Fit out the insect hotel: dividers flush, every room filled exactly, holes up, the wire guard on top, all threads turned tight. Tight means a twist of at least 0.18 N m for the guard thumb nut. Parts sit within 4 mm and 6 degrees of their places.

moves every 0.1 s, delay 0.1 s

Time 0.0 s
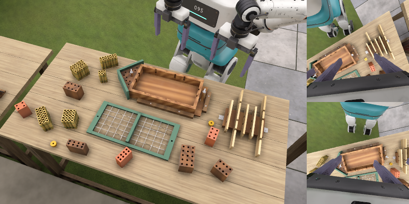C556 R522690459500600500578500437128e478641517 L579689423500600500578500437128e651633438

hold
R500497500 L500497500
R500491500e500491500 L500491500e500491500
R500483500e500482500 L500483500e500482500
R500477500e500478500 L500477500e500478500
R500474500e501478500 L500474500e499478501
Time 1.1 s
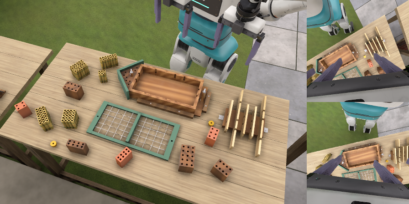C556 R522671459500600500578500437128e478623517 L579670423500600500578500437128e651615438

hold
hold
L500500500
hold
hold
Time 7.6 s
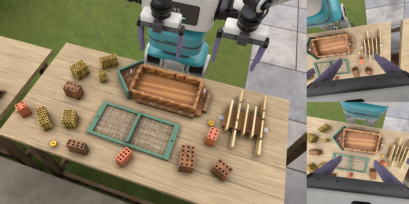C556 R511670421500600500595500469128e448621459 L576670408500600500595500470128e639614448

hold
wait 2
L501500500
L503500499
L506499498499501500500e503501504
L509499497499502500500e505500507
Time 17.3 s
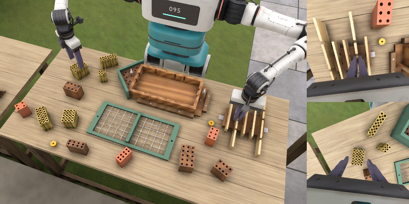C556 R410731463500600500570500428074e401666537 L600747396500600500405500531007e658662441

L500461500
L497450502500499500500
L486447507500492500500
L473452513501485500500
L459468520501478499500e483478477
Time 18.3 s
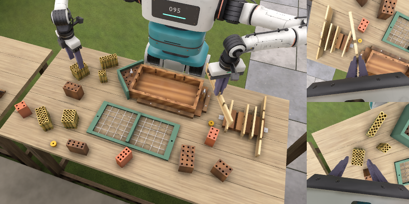C556 R410731463500600500570501428074e401666537 L567716411501600499405501467007e637644422

L441501528501468502500e443474475
L441501528500467502500e439476480
L441501528500467502500e435479485
L443503527501469501500e435483491
L451510523501473501500e443490495
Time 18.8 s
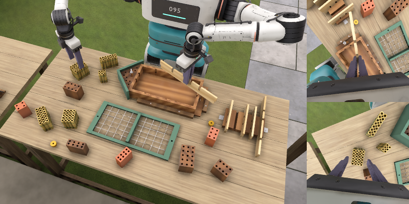C556 R410731463500600500570501428074e401666537 L535716426501600499442500418007e602630412

L461518518500479502500e454498498
L474526511500486502500e467506497
L485531506501492501500e477511495
R500500500 L493529503
L497524501500499501500
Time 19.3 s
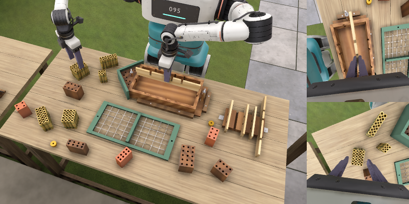C556 R410731463500600500570500428074e401666537 L520728434501600500469501405007e584633410

L499514500
L500504500
hold
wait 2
L501501499
L501503498
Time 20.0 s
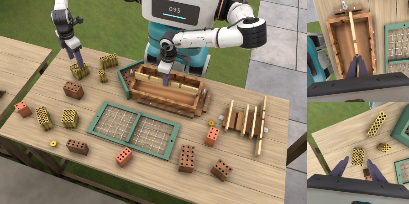C556 R409731463500600500570500428074e401666537 L519733434500600500469500405007e584635409

L501505499
L501504499
L500502500
L499501500
L498501500
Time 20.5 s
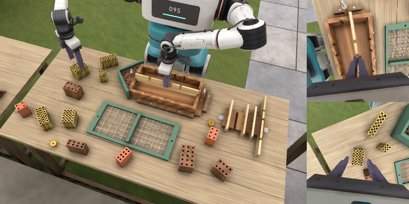C556 R410731463500600500570500428074e401666537 L520735433500600500469500405007e583636409

L498501501
L499501501500500501500
hold
L500502500
L501504500
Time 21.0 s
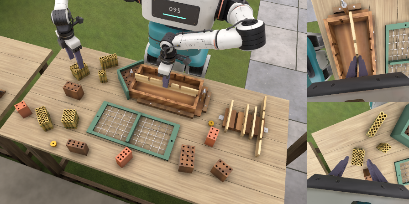C556 R410731463500600500570500428074e401666537 L519736433500600500469500405007e583636409

L501505500
L500506500
L500506500
L500505499
L500505499
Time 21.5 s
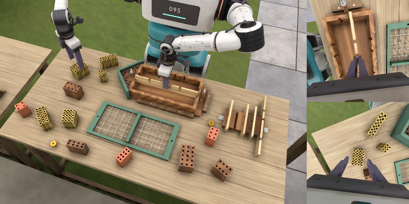C556 R409731463500600500570500428074e401666537 L520739433500600500469500405007e582638408

L500504500
L500503500
L500502501
hold
L501502502
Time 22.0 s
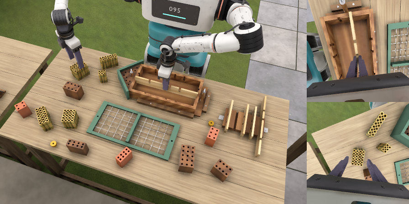C556 R410731463500600500570500428074e401666537 L520740433500600500469500405007e582639408

L501502503
L501502504
hold
hold
L500501501
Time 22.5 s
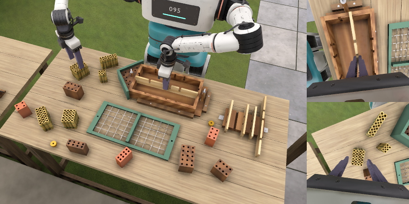C556 R409731463500600500570500428074e401666537 L520741434500600500469499405007e581639408

L499501500
L499501499
L499501499
hold
L501500500
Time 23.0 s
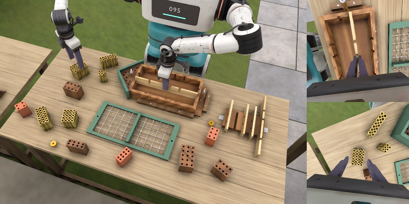C556 R410731463500600500570500428074e401666537 L519742434500600500469500405007e581640408

L502500500
L502500499
L501501499
L500502499e497498501
L500504500
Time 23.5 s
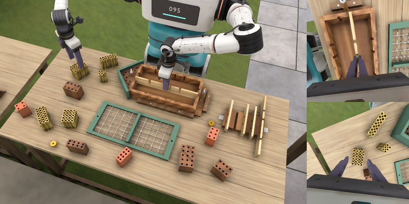C556 R409731463500600500570500428074e401665537 L520742434500600500469500405007e581639408

L500505500
L500506500
L500505500
L500505500
L500505500
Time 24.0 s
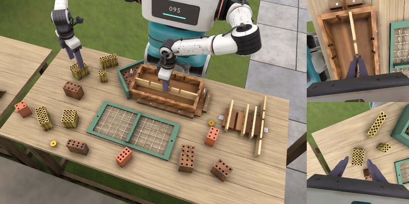C556 R409731463500600500570500428074e401665537 L520745434500600500469500405007e580641407

L500506500
L500505500500500500514
hold
hold
hold
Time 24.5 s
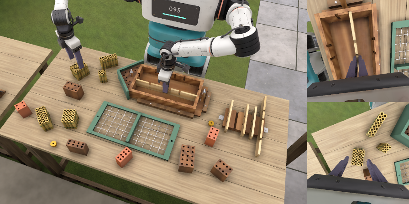C556 R410731463500600500570500428074e401665537 L520747434500600500469500405021e579642407

hold
hold
L500488500
L501475499500499500500
L508462496500496500500e520477507
L518455492500493500500
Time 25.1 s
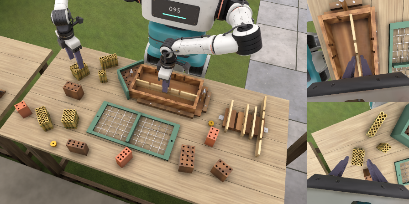C556 R409731463500600500570500428074e401666537 L520739433500600500471500404021e584636409

L534463485500486500500
L549477478500479499500
L557490475501476499500e566498513
L559498474500475499500e567505517
L560500473500475499500e565512522
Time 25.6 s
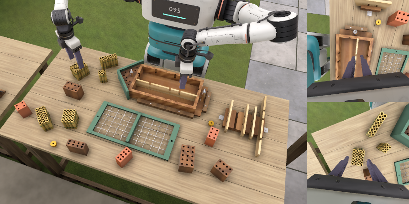C556 R410731463500600500570500428074e401666537 L544725423499600500505500400021e618632416

L559501473500475499500e564523525
L559501473500474499500e561533528
L560501473500474499500e555539532
L561501473500475498500e547537535
L561501472500475498500e536531535
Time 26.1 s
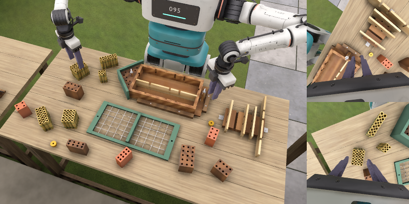C556 R410731463500600500570500428074e401666537 L577725409499600500551501414021e651650434

L560501472500474498500e528528533
L560501473500474498500e522526530
L561501472500474498500
L560502473500475498500
L554510476499478499500
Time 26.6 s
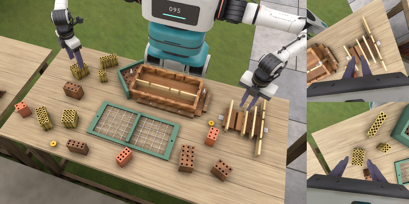C556 R410731463500600500570500428074e401666537 L610725394499600501585501448021e662663450

L544518480499481499500
L528522487500488498500
L512523494
L503514498
hold
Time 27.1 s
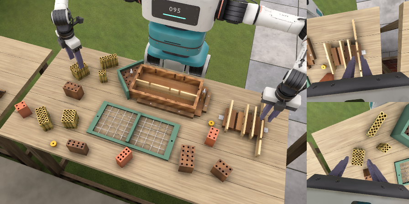C556 R409731463500600500570500428074e401666537 L626735387500600501595501469021e663666452

hold
L501508500
L501516499
L500519499
L500519500
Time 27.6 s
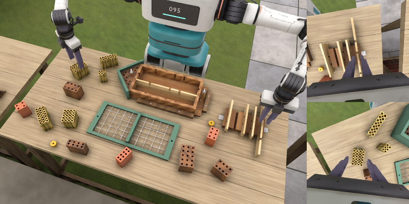C556 R410731463500600500570500428074e401666537 L626740387500600500595500469021e663666452

L500519500
L500516500499500500479
L500509500
L500503500
hold
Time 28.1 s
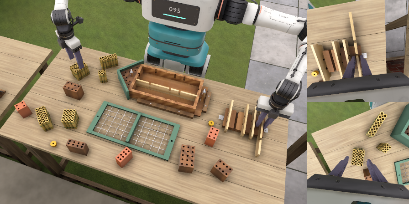C556 R410731463500600500570500428074e401666537 L626747387500600500595500469007e663666451

hold
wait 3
L500489500
L500476500
L500461501
L497450502501501500500
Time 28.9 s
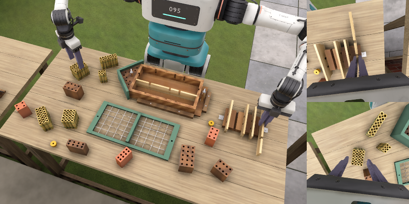C556 R410731463500600500570500428074e401666537 L626740387500600499595500469007e663666453

L486447507501506500500
L474451514500511499500
L461467522500517499500
L450484528501522500500
L446495530501524501500
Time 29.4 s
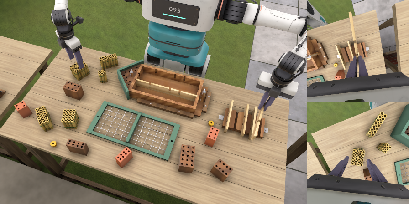C556 R409731463500600500570500428074e401666537 L612716395501600499587498450007e661662448

L444500531501524501500e487482479
L444501531501524501500
L444500531501525501500
L443501532501525501500
L443501532501524501500
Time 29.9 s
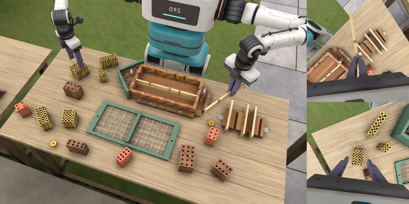C556 R410731463500600500570501428074e401666537 L581715411501600499554499416007e650650433

L443501532501524501500e455472464
L443501531501525501500e447472466
L443501531501525501500e441476469
L442501532501524502500e436482473
L443501532501524502500e432486479
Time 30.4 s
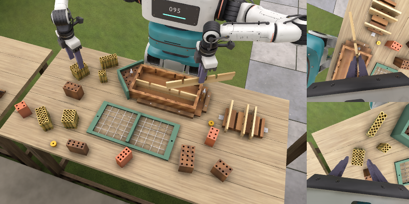C556 R409731463500600500570501428074e401666537 L550716428501600499510499401007e619636414

L445503531501524501500e432491485
L452511526501520501500e440499490
L462519520501516501500e451507493
L475526514501511502500e466512494
L485531508501506502500e477515495
